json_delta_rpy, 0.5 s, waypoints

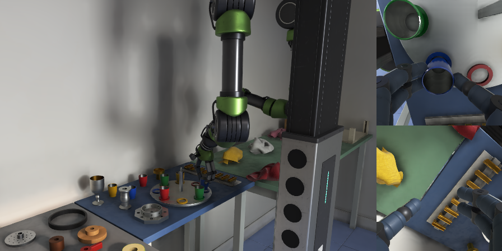R 413 -277 1003, 0 0 -100, -65 76 0, 47, tips 0 -33 146, 12 31 147, -12 31 147. L 335 15 869, -2 1 -100, 98 -20 -2, 31, tips 0 24 145, 12 -24 146, -12 -24 147. Base. Camera -530 1118 1410, 64 -74 -21, -75 -66 1

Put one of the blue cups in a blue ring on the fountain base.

{"right": {"position": {"x": -0.4, "y": 0.0, "z": 0.1}, "thumb": {"thumb_x": 0.0, "thumb_y": -0.1, "thumb_z": 0.0}, "index": {"index_x": 0.0, "index_y": 0.5, "index_z": 0.0}, "middle": {"middle_x": 0.0, "middle_y": 0.1, "middle_z": -0.1}}, "left": {"position": {"x": -0.6, "y": -0.2, "z": -6.8}, "rotation": {"roll": -0.1, "pitch": 0.0, "yaw": 0.0}, "grip": 0.13, "thumb": {"thumb_x": 0.0, "thumb_y": -8.2, "thumb_z": -2.1}, "index": {"index_x": 0.0, "index_y": 7.1, "index_z": -1.7}, "middle": {"middle_x": 0.0, "middle_y": 8.3, "middle_z": -2.0}}}
